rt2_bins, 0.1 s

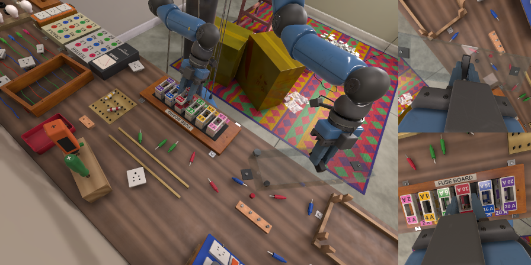R 475 34 947, 37 -21 -91, -49 -87 0, 33. L 710 457 1053, 32 9 -94, 27 -96 0, 18. Base. Camera 1002 107 1529, -53 1 -85, -16 98 11

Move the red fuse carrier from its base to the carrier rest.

0 128 127 129 128 128 128 255 128 128 128 128 128 128 255 128 128 128
